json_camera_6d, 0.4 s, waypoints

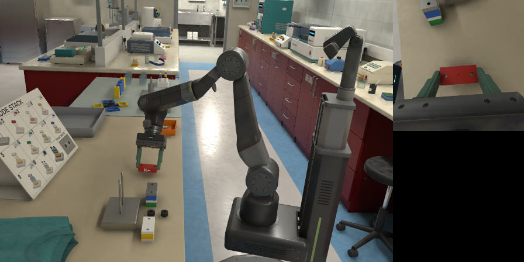R -183 132 1349, -10 97 -23, -99 -8 8, 69. Base. Camera 664, 4 -93 -37
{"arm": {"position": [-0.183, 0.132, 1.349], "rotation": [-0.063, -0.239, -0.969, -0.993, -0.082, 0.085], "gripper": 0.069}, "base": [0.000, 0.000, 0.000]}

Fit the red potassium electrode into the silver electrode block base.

{"arm": {"position": [-0.151, 0.100, 1.272], "rotation": [-0.320, -0.274, -0.907, -0.905, -0.193, 0.378], "gripper": 0.064}, "base": [0.000, -0.001, 0.000]}
